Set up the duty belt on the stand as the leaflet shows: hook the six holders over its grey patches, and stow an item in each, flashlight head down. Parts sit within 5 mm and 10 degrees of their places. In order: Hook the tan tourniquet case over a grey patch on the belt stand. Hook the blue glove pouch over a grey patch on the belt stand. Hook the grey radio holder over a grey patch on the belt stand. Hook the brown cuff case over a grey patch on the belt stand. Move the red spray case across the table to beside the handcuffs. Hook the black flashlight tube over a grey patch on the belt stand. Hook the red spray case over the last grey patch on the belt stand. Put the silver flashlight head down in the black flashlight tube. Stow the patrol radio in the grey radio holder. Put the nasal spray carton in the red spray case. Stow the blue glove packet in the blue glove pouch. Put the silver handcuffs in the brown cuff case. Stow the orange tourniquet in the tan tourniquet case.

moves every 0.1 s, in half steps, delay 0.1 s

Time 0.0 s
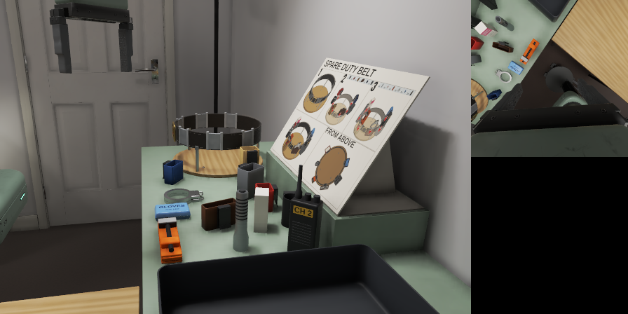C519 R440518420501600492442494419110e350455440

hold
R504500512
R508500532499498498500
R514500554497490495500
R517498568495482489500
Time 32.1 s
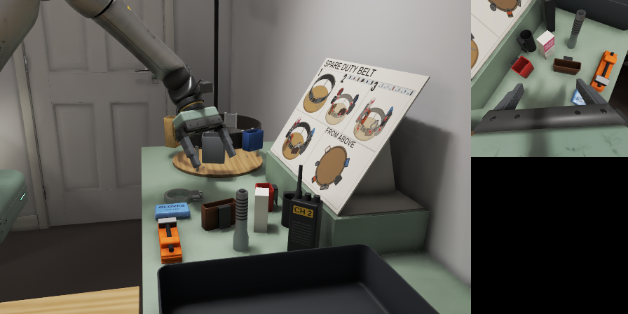C519 R489577467539580455424500435105e409477448

R506534441504526503500
R506530454502518504500
R504524469501510502500
R502516483
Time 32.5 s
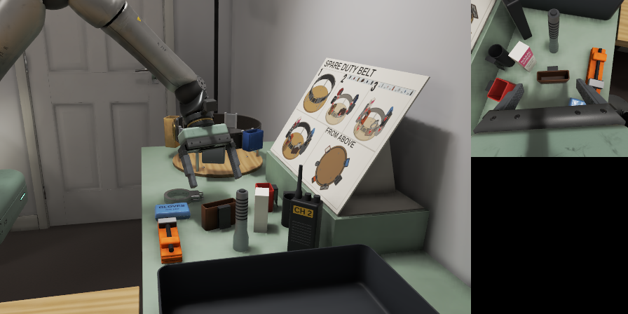C519 R490584455529582450414500450105e413481446

hold
hold
hold
R500500500
R502508495
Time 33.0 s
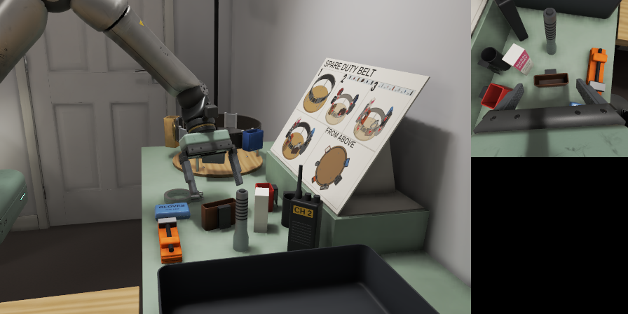C519 R490585454528582450413500450105e414481445

R503524485500502500500
R505538479
R506548481e525524492
R506546486
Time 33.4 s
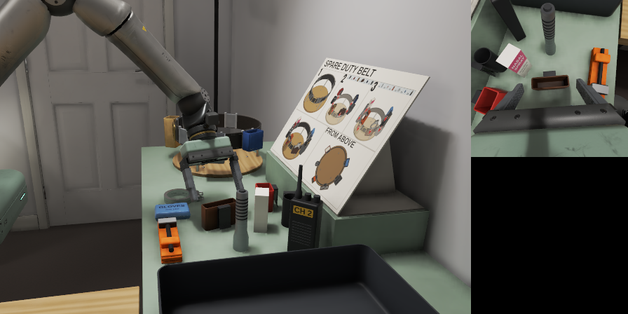C519 R491592451528582450413500451105e418485444

R504536491
R503522496
R501510497
R501504497500500500460
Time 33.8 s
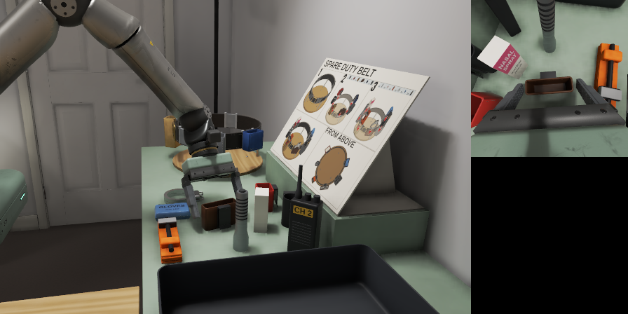C519 R492599449528582450413500451105e420488444

R502502499500500500460
R502502499500500500460
R500500500500500500460
R500500500500500500490
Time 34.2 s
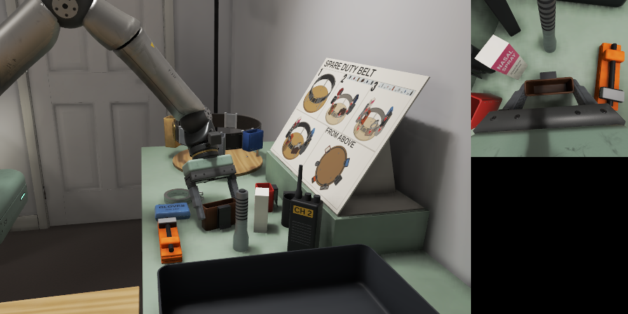C519 R492599449528582450413500451083e420488444

R500500500500500500490
R500500500500500500490
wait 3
R500480500
R497456504500498500500
R492438520500490500500
R486432539500480500500
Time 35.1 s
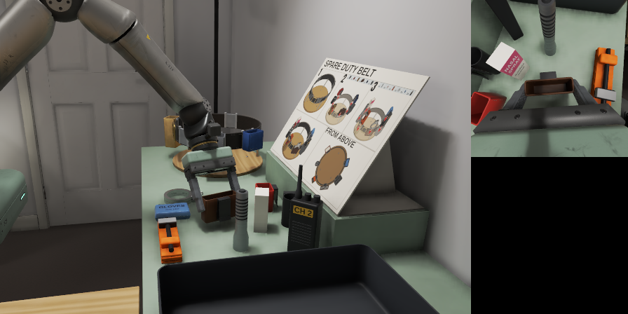C519 R492591450530582451415500448083e416483444

R480438557500468500500
R477450568500456500500
R475460574500450500500
R475466574500448500500e455468496
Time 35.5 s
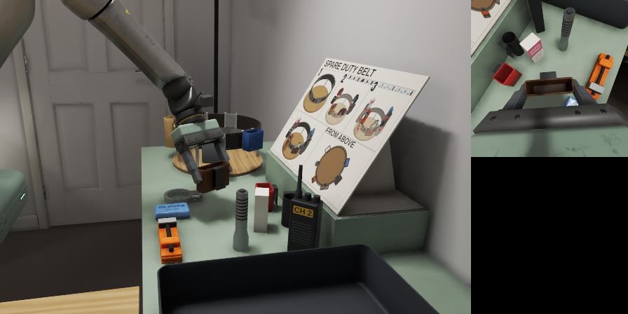C519 R487579465544582463435500424083e405474445

R475468574500446500500e459472494
R475468574500446500500e460474496
R472470577500446500500
R471472575501448502500
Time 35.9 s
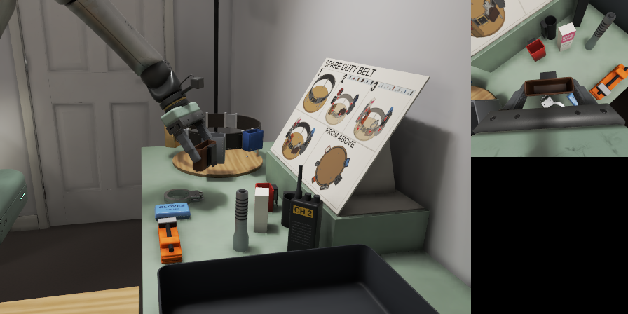C519 R481572482555582483472499404083e395468444

R471472575501448502500
R471470575502446499500
R470472576502446499500
R470472576500446500500
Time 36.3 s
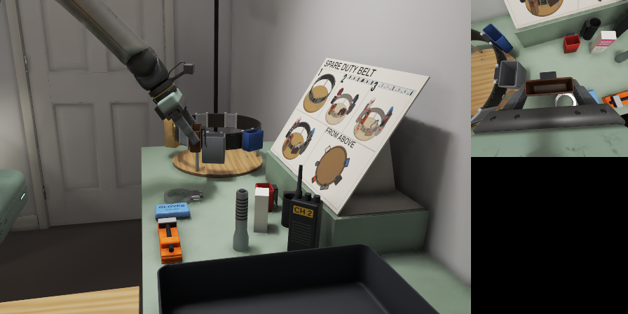C519 R474565499557582507513500401083e389464443

R468474577501446502500
R466474578501448502500
R467474580500448500500
R465478581500452500500e535518468
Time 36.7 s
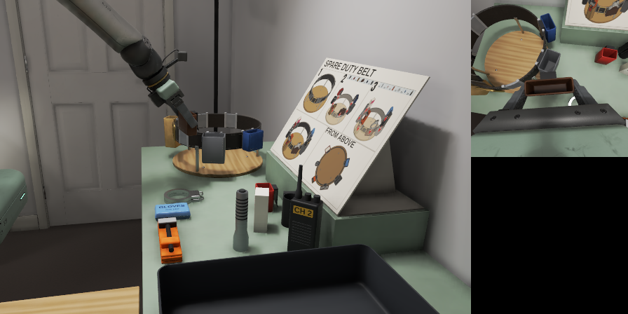C519 R466559517549582529552499414083e390465439

R465484576501464502500e536520483
R470490569503476501500e527514504
R476500553500488500500e517508516
R485508532500496500500
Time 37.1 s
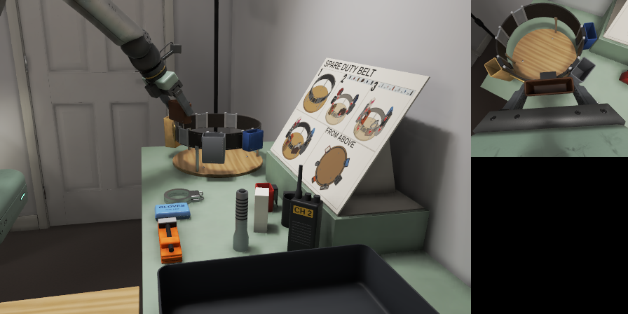C519 R460557531542582538568500426083e396468438

R492508515
hold
R500500500
hold
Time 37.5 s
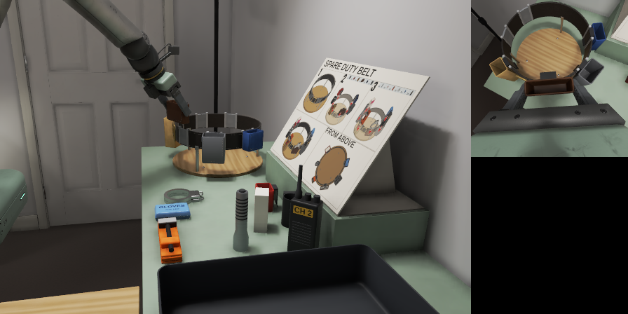C519 R459558534542582539568500427083e396468440

R500502500
R496518502
R494534505
R497536504
R500532500
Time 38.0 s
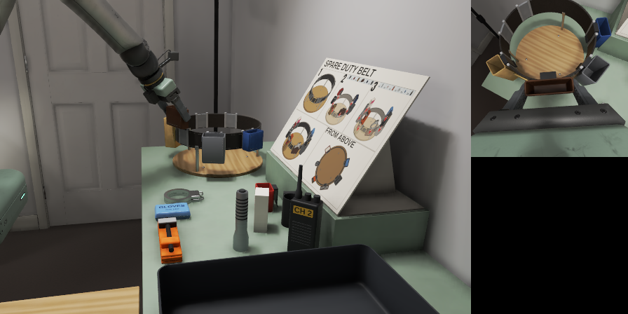C519 R458564534542582539568500427083e398469443

R500530500
R500530500
R500538500
R500546500
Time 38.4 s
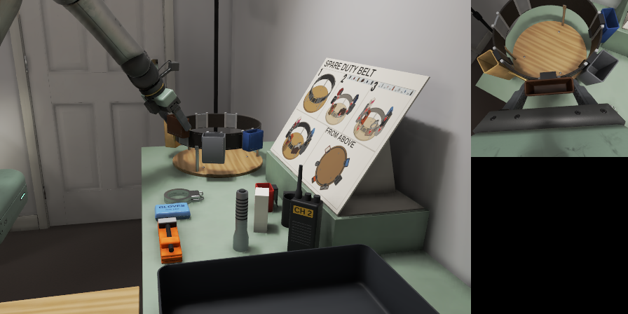C519 R458572534542582539568500427083e399470447

R500540500
R500528500
R498516501
hold
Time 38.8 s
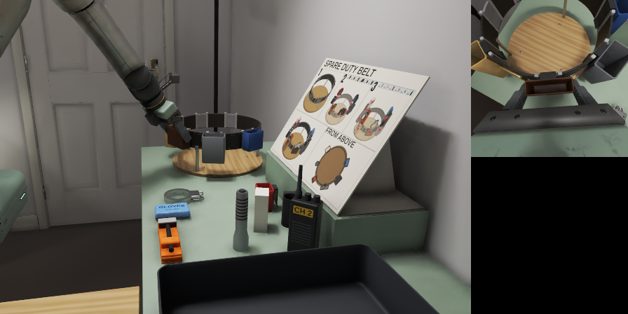C519 R458578535542582539568500426083e401471451

hold
hold
R500502500500500500515
hold
hold
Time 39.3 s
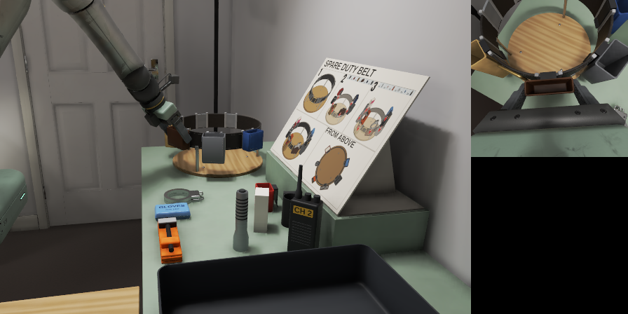C519 R458579535542582539568500427098e401471451

hold
R500496500
R499480498
R498460496
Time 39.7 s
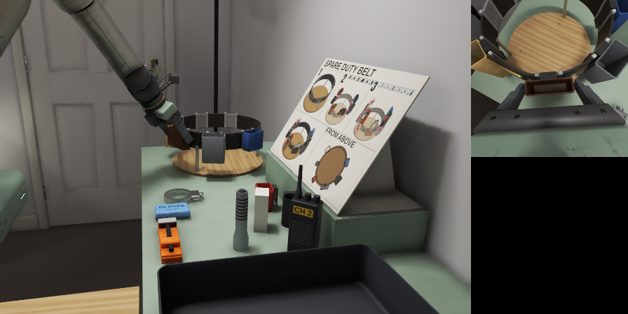C519 R458577534542582539568500426098e400471450

R499438494
R502422490500504500500
R512416480500510500500
R523420470500514500500
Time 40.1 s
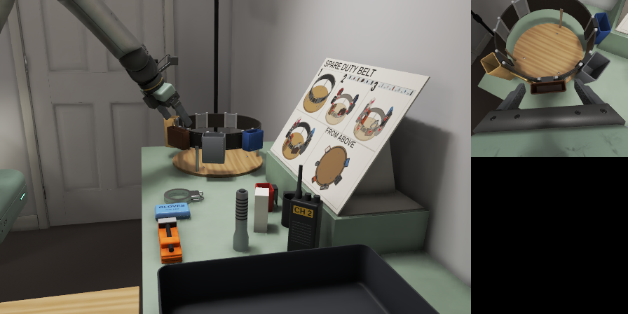C519 R459560532544582537565500424098e394467442

R542450454500516500500
R558482438500518500478
R569508429500522500500
R575524423500524500500
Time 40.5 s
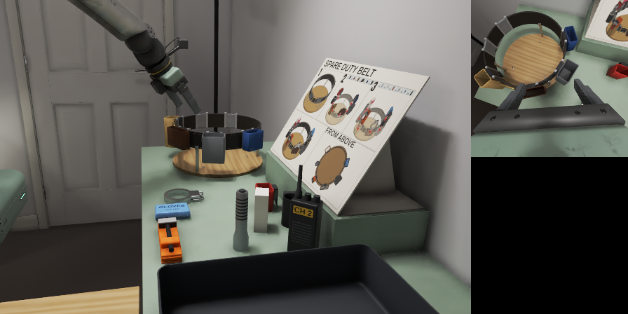C519 R471555519549582531553500415075e393466437

R575534423500524500500
R575540423500524500500
R573540424500524500500
R573542424500524500500
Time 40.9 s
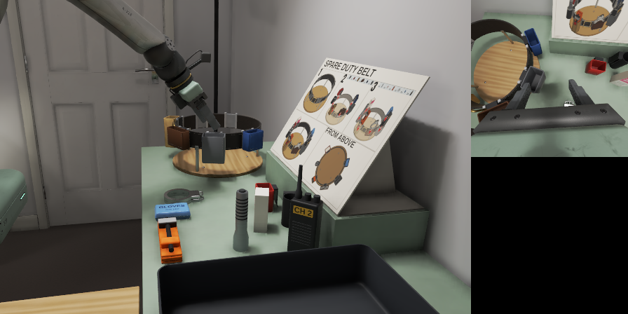C519 R488563502553582521537500407076e399470435

R573544424499524498500
R572546427499524498500e542532494
R571548428500524500500
R568550431500520500500
